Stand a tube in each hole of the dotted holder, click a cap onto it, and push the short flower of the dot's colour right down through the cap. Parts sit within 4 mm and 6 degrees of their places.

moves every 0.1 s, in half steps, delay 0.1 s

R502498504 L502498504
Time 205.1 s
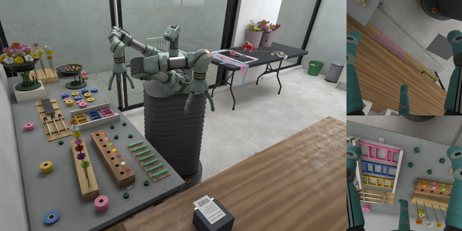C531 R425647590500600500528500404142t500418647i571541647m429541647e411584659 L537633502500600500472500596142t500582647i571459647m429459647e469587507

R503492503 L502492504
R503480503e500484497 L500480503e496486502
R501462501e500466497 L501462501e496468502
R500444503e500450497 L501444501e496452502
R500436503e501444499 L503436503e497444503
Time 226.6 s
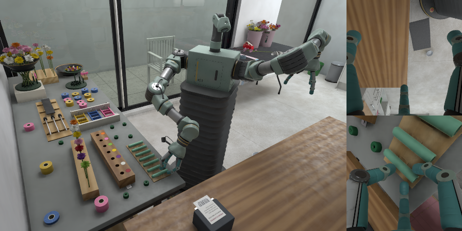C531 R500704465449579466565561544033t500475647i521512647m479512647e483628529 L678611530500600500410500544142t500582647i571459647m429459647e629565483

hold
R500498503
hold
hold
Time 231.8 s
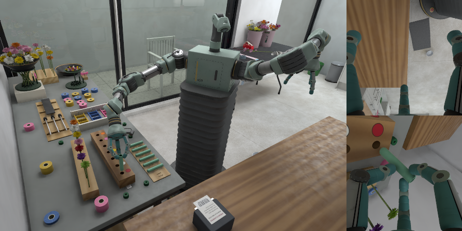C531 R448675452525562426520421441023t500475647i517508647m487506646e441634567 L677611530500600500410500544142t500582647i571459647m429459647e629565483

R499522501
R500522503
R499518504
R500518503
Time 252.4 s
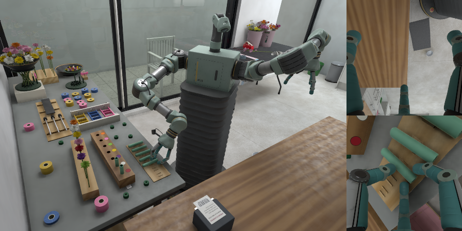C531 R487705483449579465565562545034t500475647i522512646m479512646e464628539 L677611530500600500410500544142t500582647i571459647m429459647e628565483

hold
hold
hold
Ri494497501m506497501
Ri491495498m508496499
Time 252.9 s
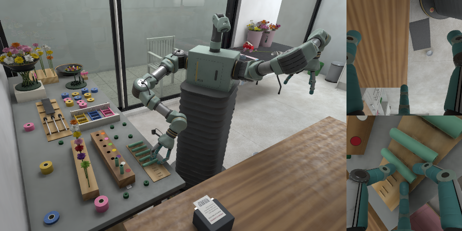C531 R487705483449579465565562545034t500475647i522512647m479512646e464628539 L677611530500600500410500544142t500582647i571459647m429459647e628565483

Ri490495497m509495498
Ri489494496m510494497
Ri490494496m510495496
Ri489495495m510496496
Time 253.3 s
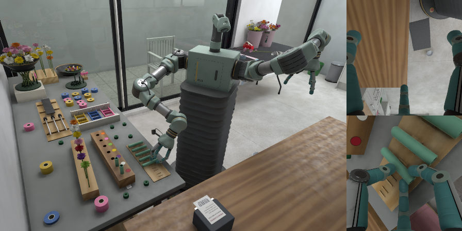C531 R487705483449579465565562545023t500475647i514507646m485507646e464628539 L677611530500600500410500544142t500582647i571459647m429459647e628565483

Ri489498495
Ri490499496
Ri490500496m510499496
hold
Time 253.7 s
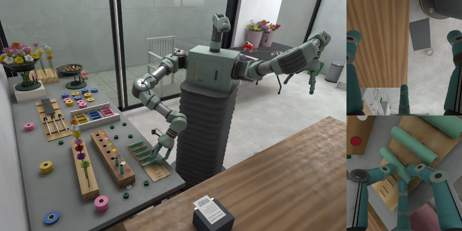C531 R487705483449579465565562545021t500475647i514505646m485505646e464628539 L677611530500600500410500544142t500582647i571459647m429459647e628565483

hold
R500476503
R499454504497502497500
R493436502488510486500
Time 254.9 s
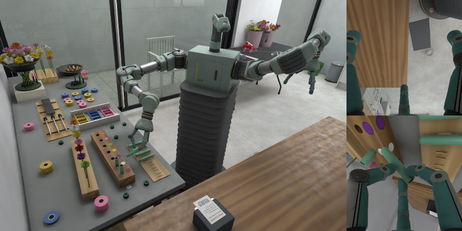C531 R464683481482582446598508480021t500475647i513505646m485505646e437622568 L677611530500600500410500544142t500582647i571459647m429459647e628565483

R379440487473562399500
R381442488478560396500
R386448488481558396500
R403466490487550404500
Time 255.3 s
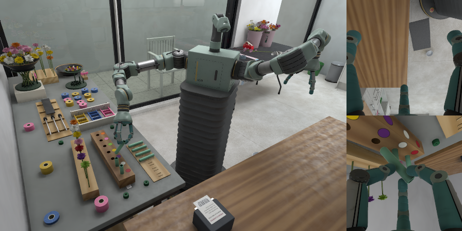C531 R444673479507575434570450450021t500475647i513505646m485505646e430622586 L677611530500600500410500544142t500582647i571459647m429459647e629565483

R428486493489542417500
R459514498494530438500
R484532499497518459500
R500530500500508479500
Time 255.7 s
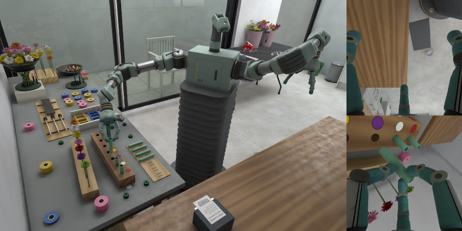C531 R431672478523563426526423442021t500475647i513505646m485505646e429626591 L677611530500600500410500544142t500582647i571459647m429459647e628565483

R504518501
R503502503
hold
hold
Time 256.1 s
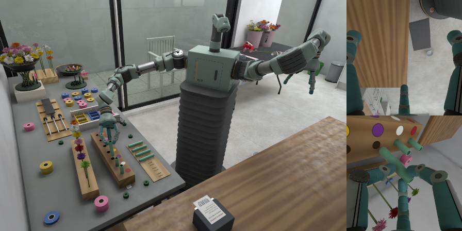C531 R432675478525562425520421442021t500475647i513505646m485505646e430629591 L677611530500600500410500544142t500582647i571459647m429459647e628565483

hold
hold
hold
R504496501
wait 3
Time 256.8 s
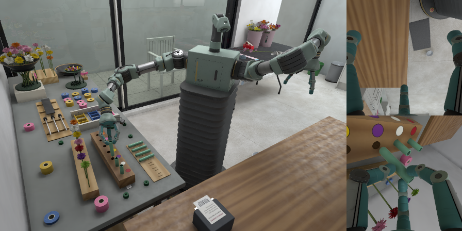C531 R432675478525562425520421442021t500475647i513505646m485505646e430629591 L677611530500600500410500544142t500582647i571459647m429459647e628565483

R501506501502500504500
R501514499503500508500
R503520500
R503518500
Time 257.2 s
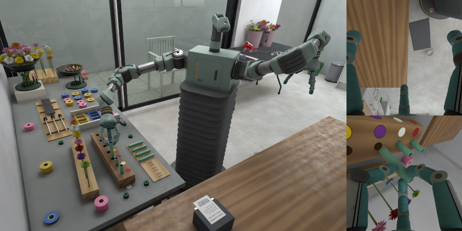C531 R432677477524563426522423441021t500475647i513505646m485505646e430629590 L677611530500600500410500544142t500582647i571459647m429459647e628565483

R501518501
R501516501
R501522501
R501528501
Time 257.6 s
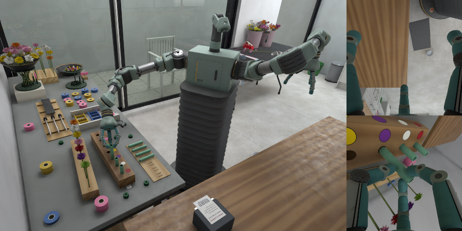C531 R432680477523564427523423440021t500475647i513505646m485505646e431631589 L677611530500600500410500544142t500582647i571459647m429459647e628565483

R501536501
R500540503e509520490
R500536503
R500530503
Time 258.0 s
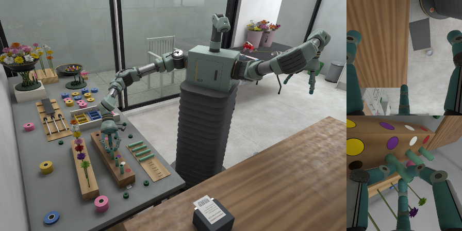C531 R432687477523564426523423440021t500475647i513505646m485505646e432634589 L677611530500600500410500544142t500582647i571459647m429459647e628565483

R503516503
hold
hold
R501496501i493500497m508499497
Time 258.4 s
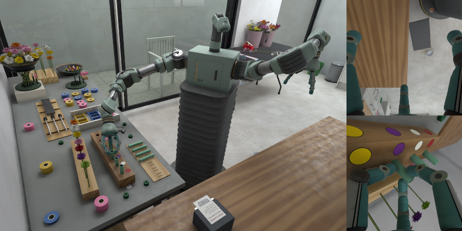C531 R432690477523564426523423440021t500475647i513505646m485505646e433636588 L677611530500600500410500544142t500582647i571459647m429459647e628565483

R500492503i497500499m503500499
R498474509t500499500i501500500m499500500
R498456517500500503500t500497500i501501500m498501500
R508452521501494514500t500496500i502502500m497502500
R527464524504484528500t500499500i502502500
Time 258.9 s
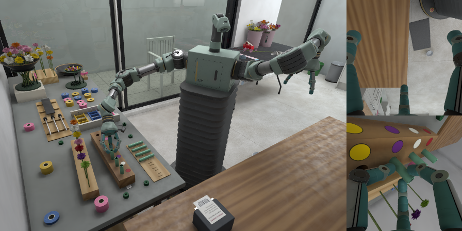C531 R432687478523564426523423440024t500474647i515506646m483506646e432634589 L677611530500600500410500544142t500582647i571459647m429459647e628565483

R552484523507470552500t500502500
R575498525509460573500t500503500i505504500m496504500
R595508527510450590500i505504500m497504500
R605510528513444599500t500501500i504504500m497504500
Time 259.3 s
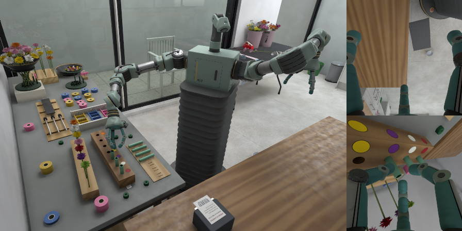C531 R439684482515572432550435443028t500474647i518508646m481508646e430627592 L677611530500600500410500544142t500582647i571459647m429459647e628565483

R606510529517440600500i502503501
R605510528523438599500
R605510528530436595500m500501500
R605512528538434592500
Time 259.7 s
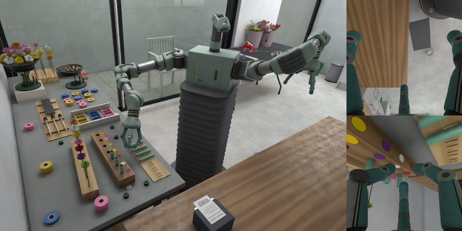C531 R456686487492581442592483464034t500475647i522512647m478512646e431625584 L677611530500600500410500544142t500582647i571459647m429459647e628565483

R603512527545434590500e572472359
R599516528548436587500e588468353
R585524523548440581500
R563532520547446570500
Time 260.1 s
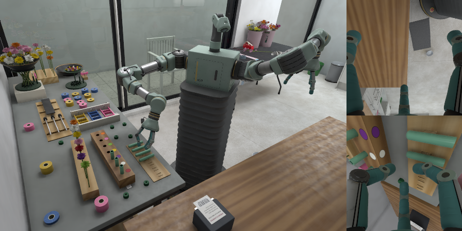C531 R474689491468583455592538505034t500475647i522513647m478512646e441621561 L677611530500600500410500544142t500582647i571459647m429459647e628565483

R537540512539460552500
R516542506528474534500
R503532506515488516500
R499516504
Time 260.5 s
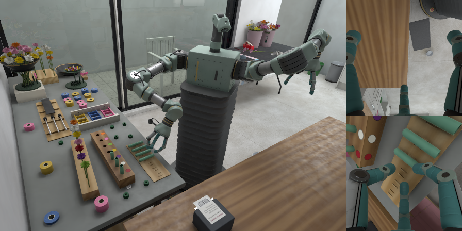C531 R482696493450579464568561540034t500475647i522513647m478512646e455620545 L678611530500600500410500544142t500582647i571459647m429459647e628565483

hold
hold
hold
hold
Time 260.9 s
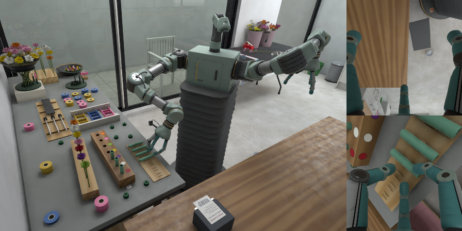C531 R482698493449579466566562544034t500475647i522513647m478512646e456621544 L677611530500600500410500544142t500582647i571459647m429459647e628565483

R496510502500496500500
R492522503500494500500
R493532505500494500500
R496532504
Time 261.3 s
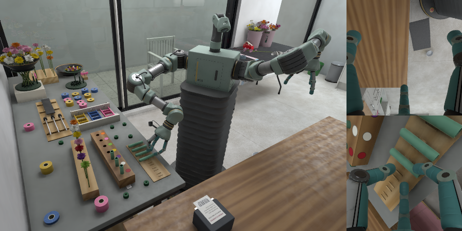C531 R482700493449579465565562545034t500475647i522513647m478512646e456623545 L678611530500600500410500544142t500582647i571459647m429459647e628565483

R499528504
R500520503
R499510501
hold
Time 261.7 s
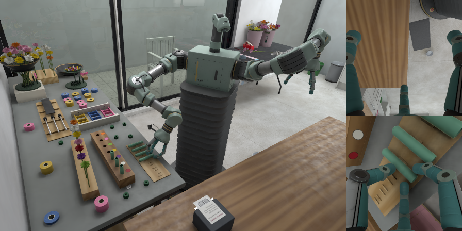C531 R481705494450579464564562546034t500475647i522512647m478512646e456627546 L677611530500600500410500544142t500582647i571459647m429459647e628565483

hold
hold
R500498503
hold
Rm506497501
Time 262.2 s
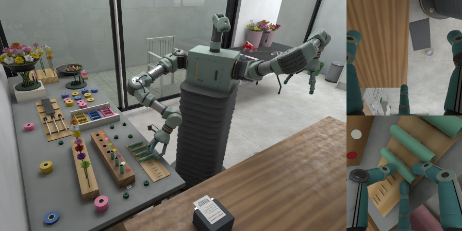C531 R481706493450579464564562546034t500475647i521512647m478512646e456627546 L677611530500600500410500544142t500582647i571459647m429459647e628565483

Ri494497501m508496499
Ri492496500m509495499
Rm510494497
Ri496498499m509494497
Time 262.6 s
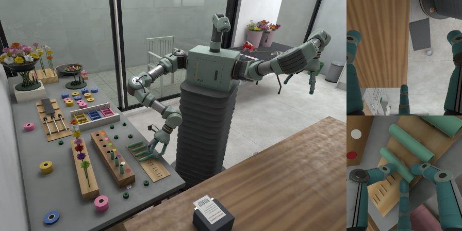C531 R481706493450579464564562546026t500475647i518510647m485509646e456627546 L677611530500600500410500544142t500582647i571459647m429459647e628565483

Rm511495495
Rm509497496
Ri495499498m507500498
Ri493498497m504502499
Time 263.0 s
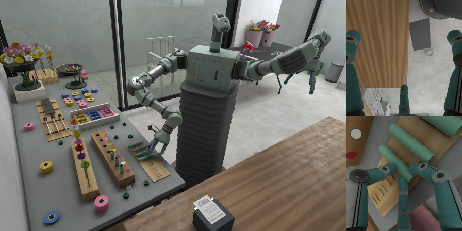C531 R481706493450579464564562546022t500475647i519509648m490504644e456627546 L677611530500600500410500544142t500582647i571459647m429459647e628565483

Rm503502500
Ri493497497
hold
hold
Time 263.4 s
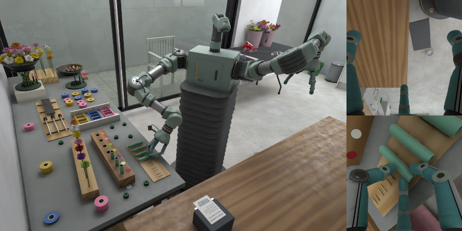C531 R481706493450579464564562546022t500475647i518508648m489505646e456627546 L677611530500600500410500544142t500582647i571459647m429459647e628565483

hold
hold
R497498503
hold
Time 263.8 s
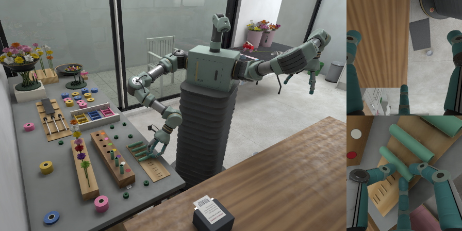C531 R481706493450579464564562546022t500475647i518507647m488505646e456627546 L677611530500600500410500544142t500582647i571459647m429459647e628565483

hold
R497498503
hold
hold
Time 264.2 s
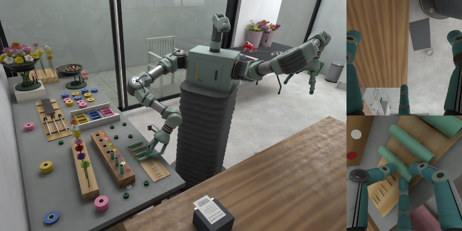C531 R481706493450579464564562546022t500475647i518507647m488505646e456627546 L677611530500600500410500544142t500582647i571459647m429459647e628565483

R500474503
R497452503497502497500
R490436502490510488500
R479438502479522473500
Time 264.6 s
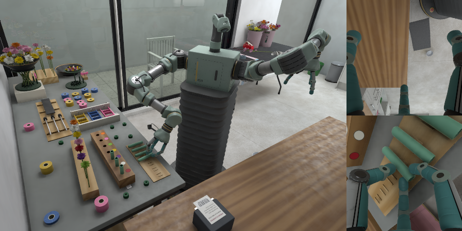C531 R481703493450579464564562545022t500475647i518507647m488505646e455625546 L677611530500600500410500544142t500582647i571459647m429459647e628565483

R453440501465538452500
R423438498455550434500
R395436496450560422500
R381438497449564413500
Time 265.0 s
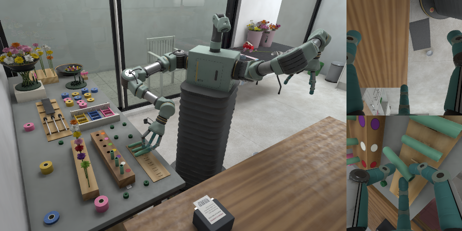C531 R475692493461582458584550521022t500475647i518507647m488505646e444620557 L678611530500600500410500544142t500582647i571459647m429459647e628565483

R375438494453566409500
R372440494459566406500
R372440492467564402500
R374442493474562401500
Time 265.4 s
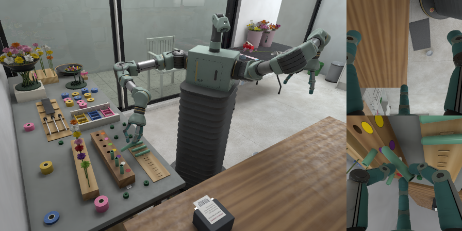C531 R454682492486582444597500476022t500475647i518507647m488505646e430620586 L677611530500600500410500544142t500582647i571459647m429459647e629565483

R378442491478560399500
R384446491483558400500e496526545
R401464493486552406500e502542524
R425486496491542415500
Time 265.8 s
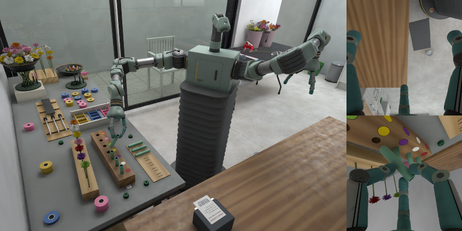C531 R433673491510573433565444448022t500475647i518507647m488505646e427619600 L677611530500600500410500544142t500582647i571459647m429459647e628565483

R457514499494530435500
R483532501497518456500
R499532501499510477500
hold
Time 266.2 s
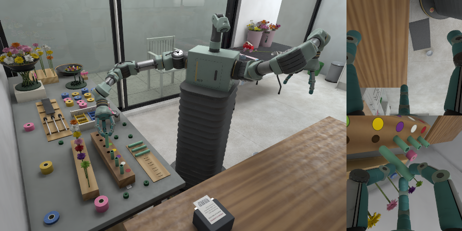C531 R423673490524562426524422442022t500475647i518507647m488505646e428627602 L677611530500600500410500544142t500582647i571459647m429459647e628565483

hold
hold
hold
hold
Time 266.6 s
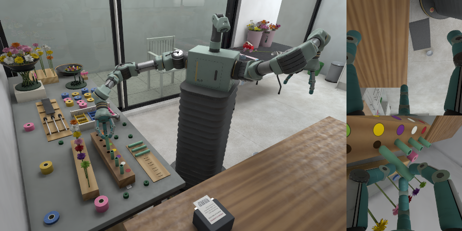C531 R423675490525561425519421442022t500475647i518507647m488505646e428628601 L677611530500600500410500544142t500582647i571459647m429459647e628565483

R504496501
R506496500
hold
hold
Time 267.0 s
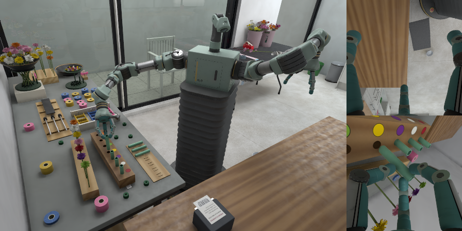C531 R423675490525561425520421442022t500475647i518507647m488505646e428628601 L677611530500600500410500544142t500582647i571459647m429459647e628565483

hold
R501504501501500501500
R499510501503500503500
R499516501
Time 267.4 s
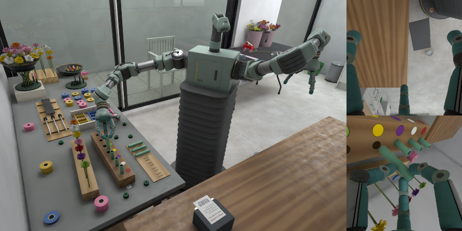C531 R423676490525562425520421442022t500475647i518507647m488505646e428628601 L677611530500600500410500544142t500582647i571459647m429459647e628565483

R499516501
R501516501
R501516501
R503522503
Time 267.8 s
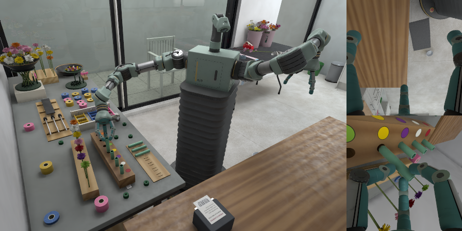C531 R423679490524563426521422441022t500475647i518507647m488505646e429629600 L677611530500600500410500544142t500582647i571459647m429459647e628565483

R500528503
R500536503
R500540503
R503536503
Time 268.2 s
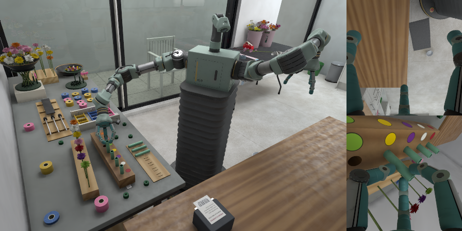C531 R423685490524563426521422441022t500475647i518507647m488505646e429632600 L677611530500600500410500544142t500582647i571459647m429459647e628565483

R503530503
hold
R501506501
hold
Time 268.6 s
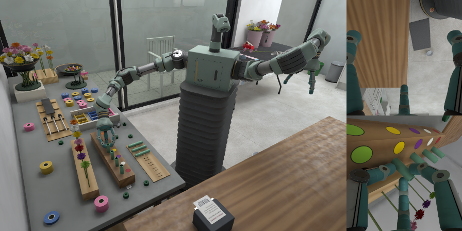C531 R423690490524563426520422441022t500475647i518507647m488505646e431636599 L677611530500600500410500544142t500582647i571459647m429459647e628565483

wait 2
R501496501i497499499m502500499
R500492503i499500500m500499500
R499474510t500498500i501501500m499501500
R498456517500498503500t500497500i503502500m498502500
R509452522501492514500t500496500i503502500m497503500
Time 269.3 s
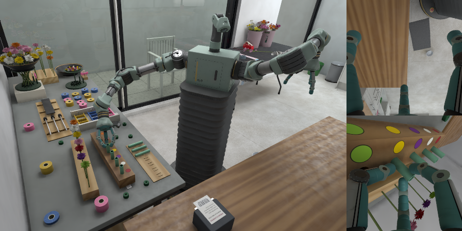C531 R423689490524563426520422441024t500474647i518507648m487505646e430635599 L677611530500600500410500544142t500582647i571459647m429459647e628565483

R526464521503484530500t500499500
R553484519504472552500t500503500i503503499m493505500e488458510
R576498518507462572500i502503499e490460502
R593506520509454585500i501503499m495504500
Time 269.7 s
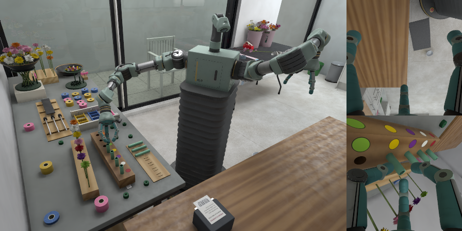C531 R426683494520567429536427442031t500472647i521509647m484508646e428629603 L677611530500600500410500544142t500582647i571459647m429459647e628565483

R602508522511450592500i500502500
R603510524516446596500
R607510522519440598500
R610510522527436598500
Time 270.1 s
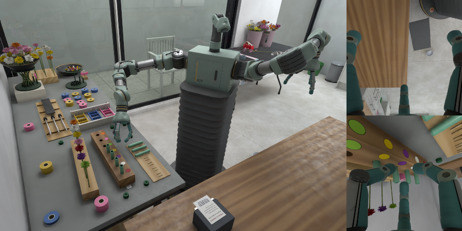C531 R442685497501579438581463455034t500475647i522512647m479512646e427625601 L677611530500600500410500544142t500582647i571459647m429459647e628565483

R611510520535434595500
R610512522542434593500
R607514522548434590500
R594522521549438583500
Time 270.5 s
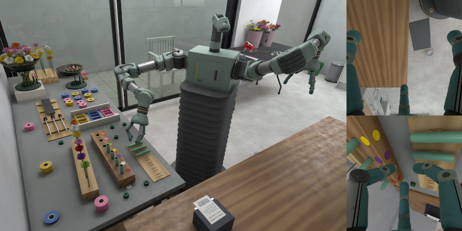C531 R461688500476584450597522490034t500475647i522513647m479512646e431626583 L677611530500600500410500544142t500582647i571459647m429459647e628565483

R576528518550444576500
R549538512541456559500
R523544507532470540500
R504538504518484522500
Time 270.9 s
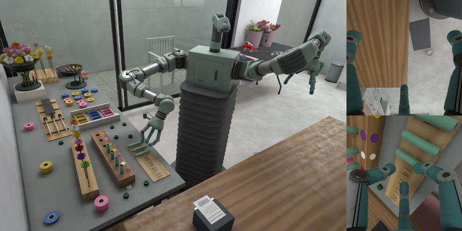C531 R475693503454580463574558534034t500475647i522513647m479512646e444626559 L678611530500600500410500544142t500582647i571459647m429459647e628565483

hold
hold
hold
hold
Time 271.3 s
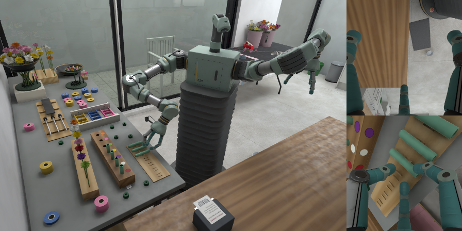C531 R475698503449579466565562544034t500475647i522513647m479512646e447628555 L677611530500600500410500544142t500582647i571459647m429459647e628565483

hold
R500498503
hold
R499500504
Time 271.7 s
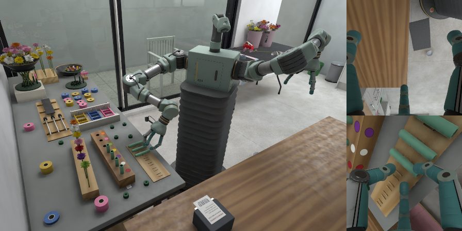C531 R475698503449579466565562544034t500475647i522513647m479512646e447628555 L677611530500600500410500544142t500582647i571459647m429459647e628565483

hold
R497498503
hold
hold
hold
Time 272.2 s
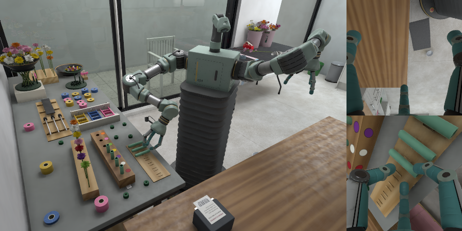C531 R475698503449579466565562544034t500475647i522513647m479512646e447628555 L677611530500600500410500544142t500582647i571459647m429459647e628565483

R496508499500498500500
R493520496500496500500
R493532499
R497532500
R499528504
